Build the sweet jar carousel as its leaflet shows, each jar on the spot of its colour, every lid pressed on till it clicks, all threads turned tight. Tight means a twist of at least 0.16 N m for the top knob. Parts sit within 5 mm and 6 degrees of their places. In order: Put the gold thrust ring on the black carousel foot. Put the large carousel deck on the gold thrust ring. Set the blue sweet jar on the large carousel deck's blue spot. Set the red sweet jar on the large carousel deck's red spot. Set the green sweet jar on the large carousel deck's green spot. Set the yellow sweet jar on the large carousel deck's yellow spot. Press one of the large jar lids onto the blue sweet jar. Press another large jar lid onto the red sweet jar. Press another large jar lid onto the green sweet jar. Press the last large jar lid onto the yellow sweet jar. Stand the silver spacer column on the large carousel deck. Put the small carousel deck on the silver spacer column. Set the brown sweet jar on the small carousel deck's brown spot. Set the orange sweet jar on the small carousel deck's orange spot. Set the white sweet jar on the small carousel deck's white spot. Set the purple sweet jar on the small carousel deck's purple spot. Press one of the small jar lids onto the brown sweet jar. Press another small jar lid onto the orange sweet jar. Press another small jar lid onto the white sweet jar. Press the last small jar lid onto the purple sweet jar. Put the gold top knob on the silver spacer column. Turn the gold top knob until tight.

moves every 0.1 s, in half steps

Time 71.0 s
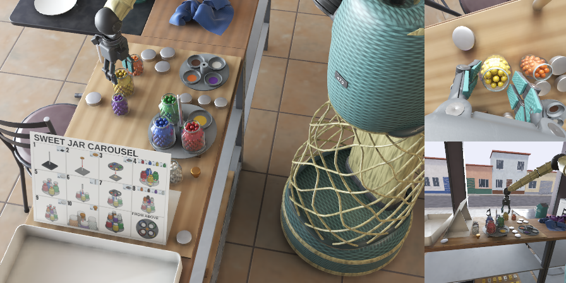C553 R415868609500600500567500574065e491749680

hold
R500498500500502500469
R500500500
hold
hold
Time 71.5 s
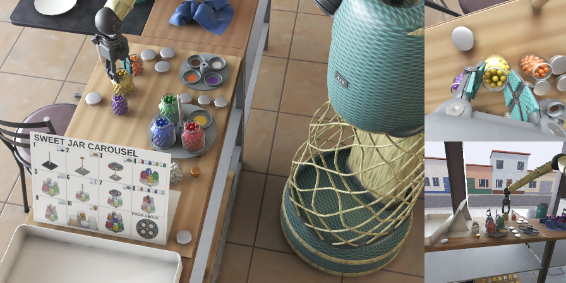C553 R416868610500600500568500573049e491749680

R501494498
R501472498e508494507
R501444498e517484513
R506414496e524472516
R511398494e528464515
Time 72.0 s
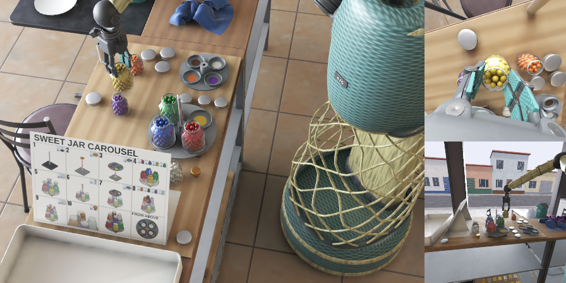C553 R416858609500600500568500573049e495745683

R524396483e532458512
R540406475e533456508
R557424464e532458506
R574440453e529460503
R585462447e524464499
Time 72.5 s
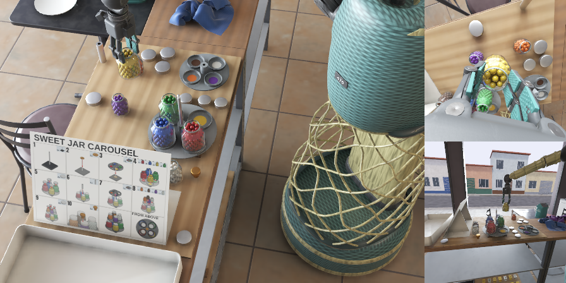C553 R428836602499600500568501573049e503734685

R590478444e520466493
R591486443e516468487
R591488443e515470484
R592490443e513470482
R592488443e513468477
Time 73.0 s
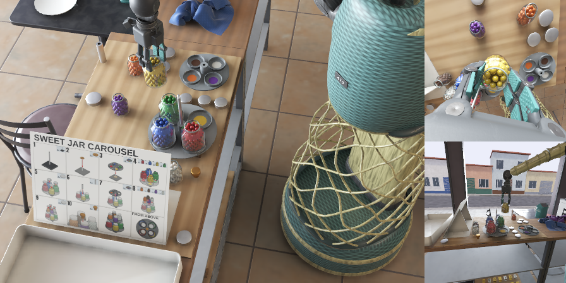C553 R451832587499600500568500573049e508725682

R591488443e513466473
R591492443e510468468
R591502443e506470462
R587518446e499472452
R576544452e487484446
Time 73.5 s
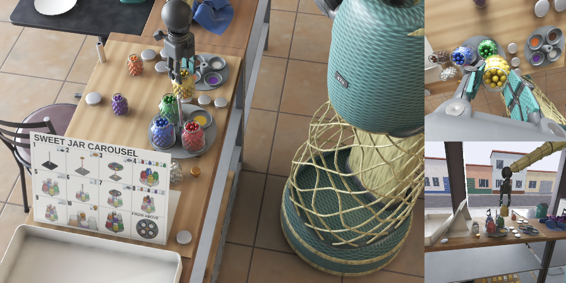C553 R475833573499600500568500573049e510716672

R560566461e475496441
R537578476e469508445
R520576488e468514456
R510558495e475516469
R504536500
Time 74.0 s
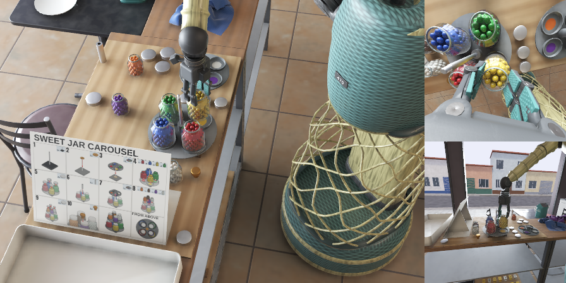C553 R484851567500600500568500573049e503717658

R503518499
R501506498
hold
hold
R502498501
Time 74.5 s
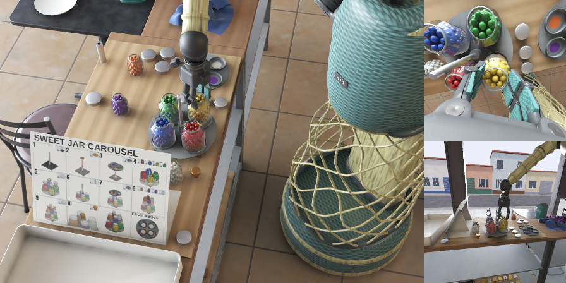C553 R484854567500600500568500573049e502718657

hold
hold
hold
R501508503
R502518505
R503522503
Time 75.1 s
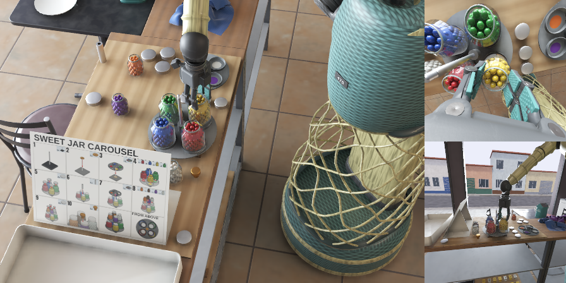C553 R484856567500600500568500573049e501719656

R502520501
R501518498
R501514498
R502508501
hold
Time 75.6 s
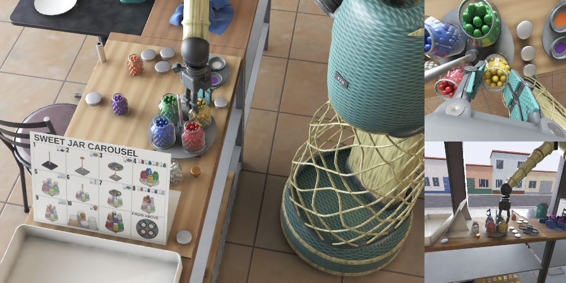C553 R485860567499600499568501573049e500719654

R500504500
hold
R500506500503500499513
hold
hold
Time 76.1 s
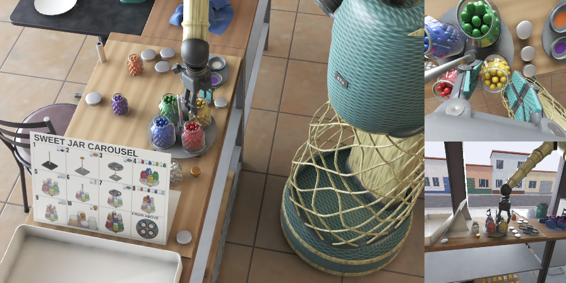C553 R485861568500600500568500573062e499720653

hold
R502492501
R500470500e510496523
R497442503
R484420515
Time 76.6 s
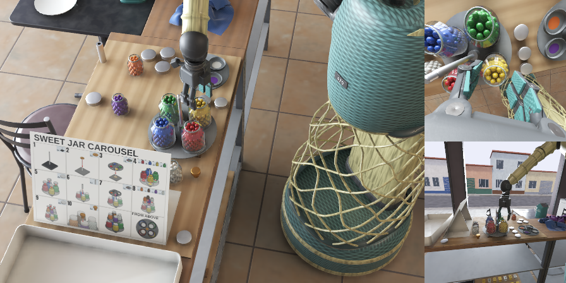C553 R484853568500600500568500573062e502718657

R468414528
R446442546e524512578
R425478561500500500503
R416512568
R418530569
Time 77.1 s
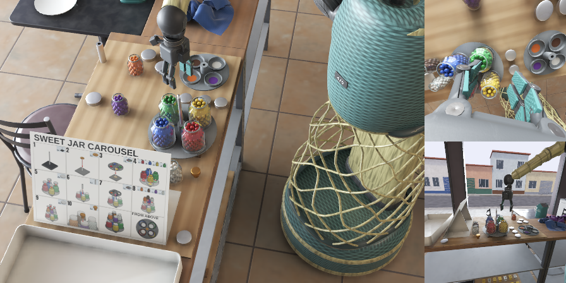C553 R466844583500600499568500573065e507722676

R418536563e484544537
R415538560e480546531
R409542553e476544517
R405542547502500501503e473540504
R405540536e468540494
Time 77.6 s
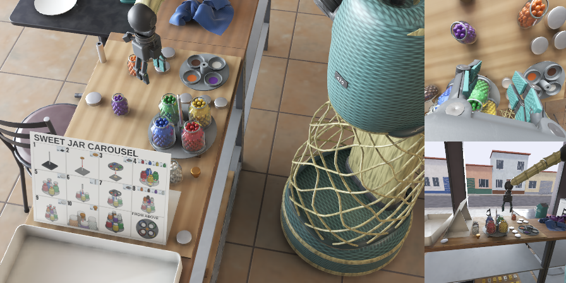C553 R443855597501600500568499573068e502734683

R401540529501500503504
R399540519
R397540512
R396538503e454542457
R396538499e452548452
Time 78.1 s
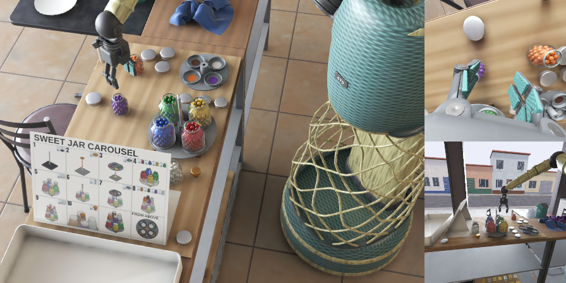C553 R415865601501600500568499573069e491745675

R394538496e452550447
R396538492501500503503e453554443
R407540492e459552446
R423540494e467548453
R452536497499500504500e478534468
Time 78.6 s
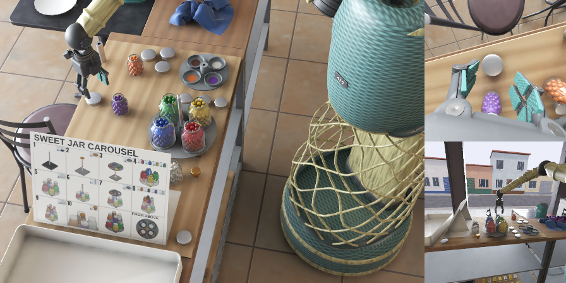C553 R391875599501600500568499573072e479759661

R479532498e487524484
R494522498
R499510497
hold
hold
R500498500
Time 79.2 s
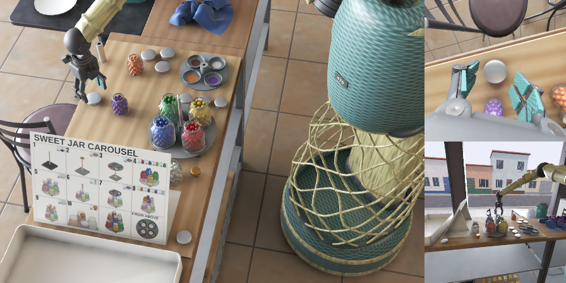C553 R390879599500600500568500574072e477763658

hold
hold
hold
R501520498
R499538497
R498542499
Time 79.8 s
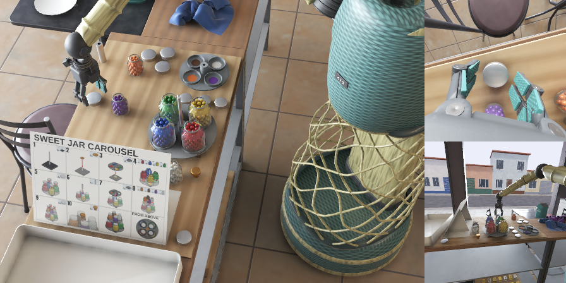C553 R389884599500600500568500574072e476765657

R500534500
R502518501
R503504499
hold
hold
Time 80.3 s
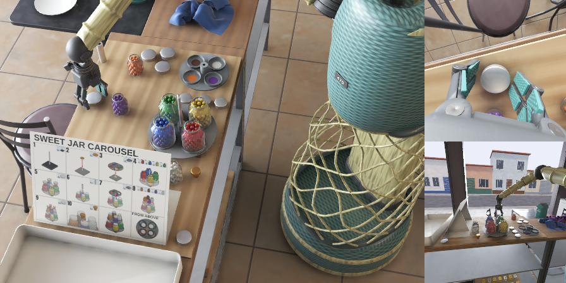C553 R389888599500600500568500574072e475767656

R500498500500500500468
hold
hold
hold
R503494499
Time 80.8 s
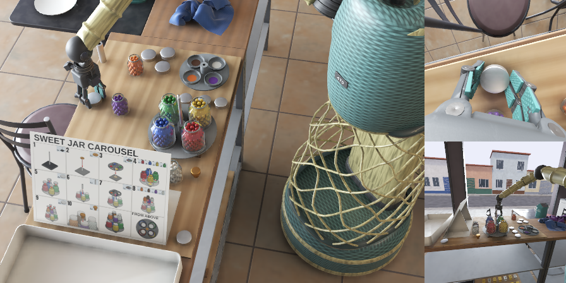C553 R389888599500600500568500574055e475767656

R503470497
R507444492
R517418479
R531410465e521448508
R544418446e519448501
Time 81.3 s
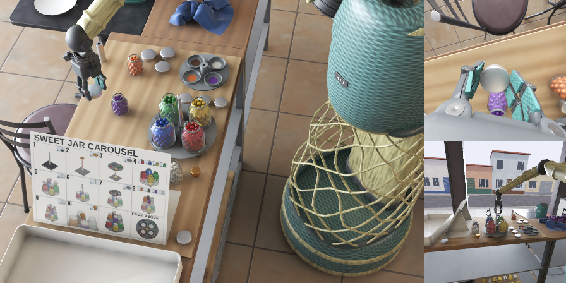C553 R394871594499600500568501573055e479758658

R555436433
R563454426
R568468419
R571472420e511464472
R574474424e512466475
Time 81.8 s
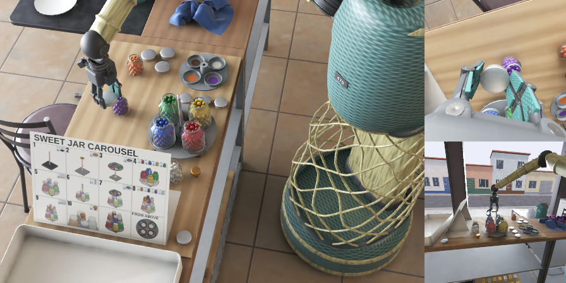C553 R411860574499600500568500573055e482745652

R579474428e513464473
R581472428e515460472
R585472434e516460474
R588474439
R591476447
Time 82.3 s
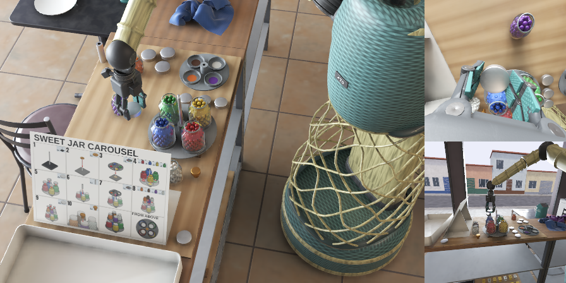C553 R434853556499600500568500574055e487734645

R592474450
R595474453e523462479
R593474452e523464479
R587482458e520468476
R574490462e516474476
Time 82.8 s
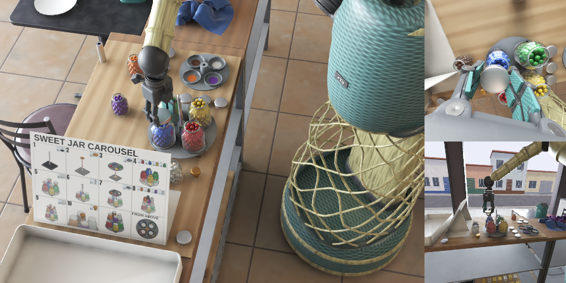C553 R458848544499600500568500573055e494723638

R548506476
R521518489
R507518498
R503510499
hold
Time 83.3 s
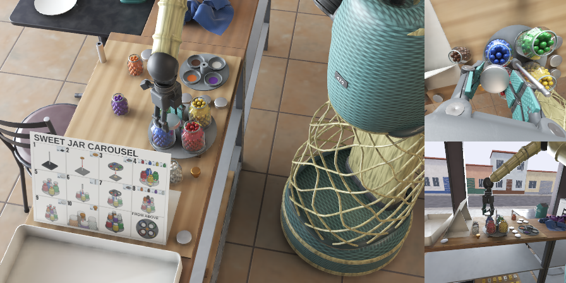C553 R463851542500600500568500573055e494722634

hold
hold
hold
hold
hold
R488502510
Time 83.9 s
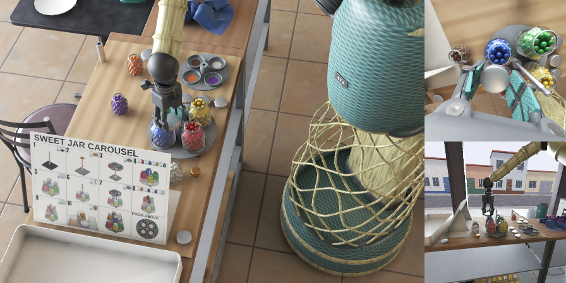C553 R463851542500600500568500573055e494722634

R475506520
R468508526
R468508526
R475506520
R482506513
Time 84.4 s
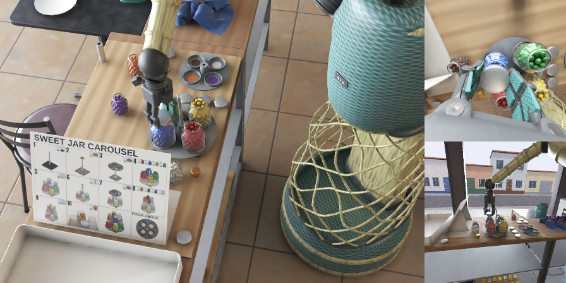C553 R455853548500600500568500574055e492724639

R491510507
R497518503
R500520500
R501520498
R503520499
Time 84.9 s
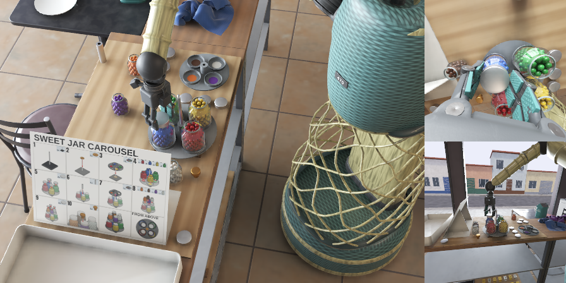C553 R454857549500600500568500573055e491726637

R503522499e491514496
R503528499
R500526500
R499516502
hold
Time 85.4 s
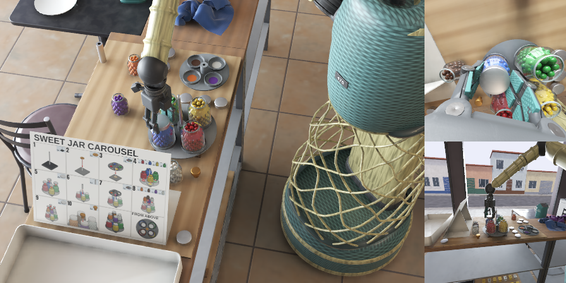C553 R454861548500600500568500573055e489729636

hold
R500508500500498500513
hold
hold
R500502500
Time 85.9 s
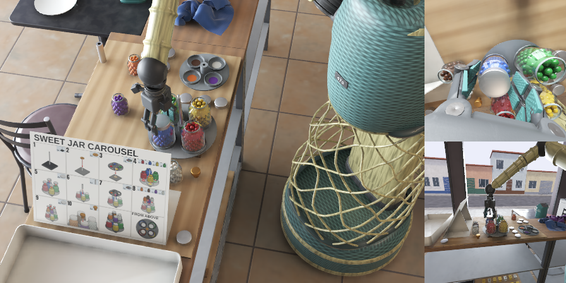C553 R454862549500600500567500574068e489729636

R502486501
R503466499
R501454498
R500458500
R500472500
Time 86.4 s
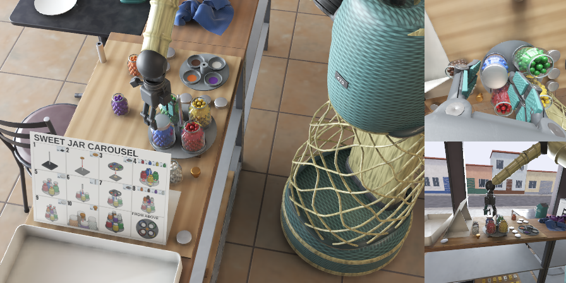C553 R454854549500600500567500574068e492726639

hold
hold
hold
R502498501500500500460
R502498501500500500460
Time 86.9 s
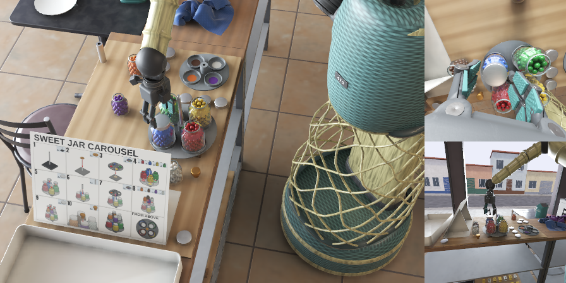C553 R454853549500600500567500574067e492725639

R500500500500500500460
R501500498500500500470
R501500498
hold
R500504500
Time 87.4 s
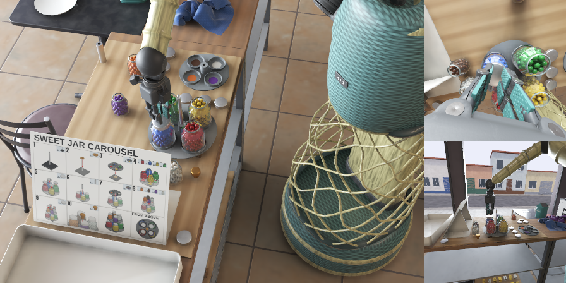C553 R454853549500600500567500574020e492725639

R500512500
R500516500
R500516500
R503516499
R503516499
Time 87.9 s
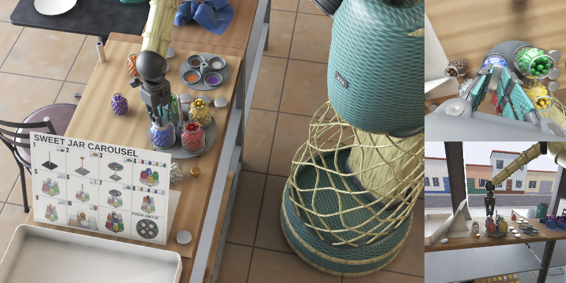C553 R454856549500600500567500574020e491726638

R503520499e493510497
Re492510499
hold
hold
hold
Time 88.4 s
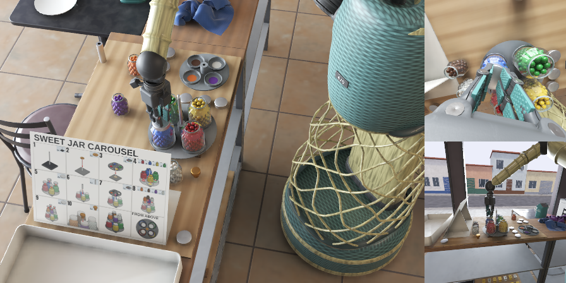C553 R454856549500600500567500574020e491727638

R500500500
R500484500
R501472498
R503468499
R502480501
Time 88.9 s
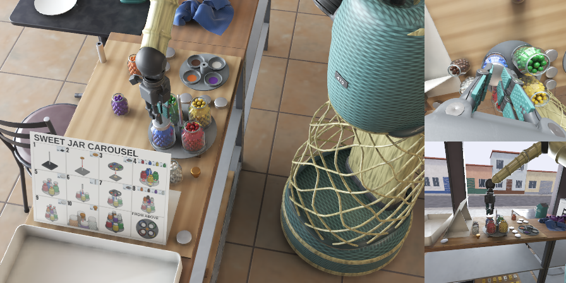C553 R454851549500600500567500574020e492724640

R500494500
hold
hold
R502484516500504500503
R500472539500508500509e516490542
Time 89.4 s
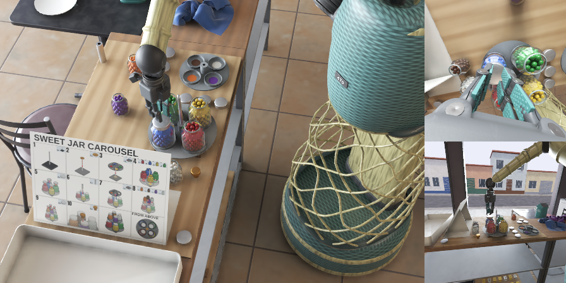C553 R454850550500600500568500573023e493723642

R497486570500512500500e519494563
R494510594500516500507e517502573
R492522604500518500500e519506578
R492522606502518501507e522508577
R493522607502518501500e523510575
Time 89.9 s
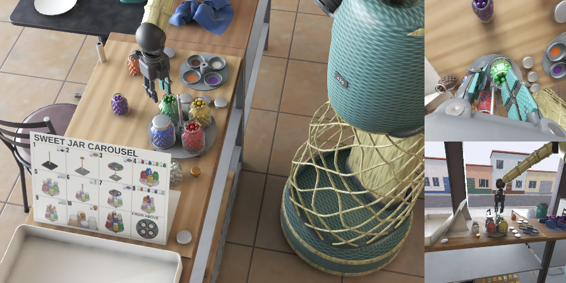C553 R452851574500600499578501563043e499724661

R494522605503518499507e525510576
R494522605503518499500e525512574
R494522605502518501507
R494522605500518500500
R494522605502518501507
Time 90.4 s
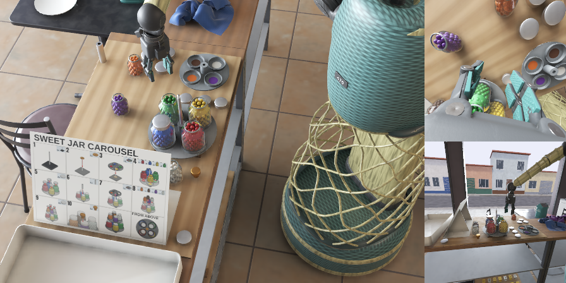C553 R451857603500600499587501549057e507728683

R493522607503518499500e533518566
R492524604503518499506e533522566
R494534600502518501500e528522556
R495546592502516501500e518522541
R495560569502512501500e500526523
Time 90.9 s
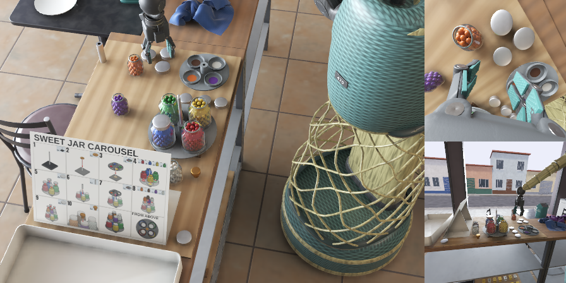C553 R449866630500600499594500534070e514734699

R496568544502508501500e483528506
R497558520e478522496
R500538506502502501503e482514491
R502518501
R502506501
